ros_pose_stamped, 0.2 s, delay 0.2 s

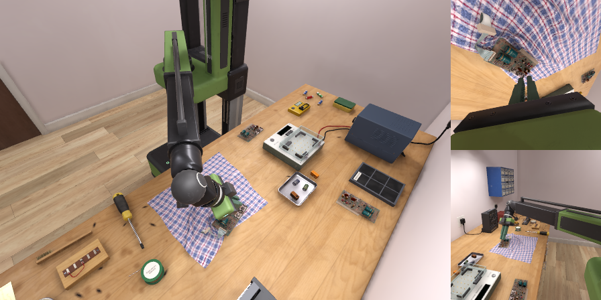R 362 704 59, -58 5 -81, -33 -93 17, 8. Camera 654 931 646, -51 -49 -70, -71 70 3
pose: {position: {x: 0.3621, y: 0.7045, z: 0.0586}, orientation: {x: 0.933, y: -0.188, z: -0.305, w: 0.032}}
gripper: {position: 0.0082}

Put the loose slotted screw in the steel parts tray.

pose: {position: {x: 0.3367, y: 0.7192, z: 0.0523}, orientation: {x: 0.958, y: 0.026, z: -0.283, w: 0.047}}
gripper: {position: 0.0091}
